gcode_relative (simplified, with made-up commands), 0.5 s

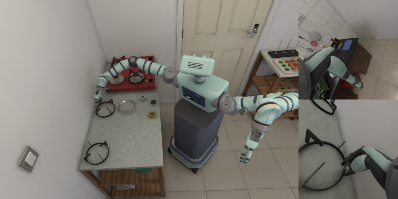R 547 -627 71, 0 0 -100, 100 2 0, 0, tips 13 35 104, 20 45 106, 5 45 105. L 400 426 385, 0 0 -100, -97 -25 0, 81, tips 13 10 103, 18 -89 104, 3 -90 105. Base. Camera 887 419 1118, -44 -52 -73, -69 71 -9

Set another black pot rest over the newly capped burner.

T1 G91 G1 X-0.6 Y0.4 Z63.3
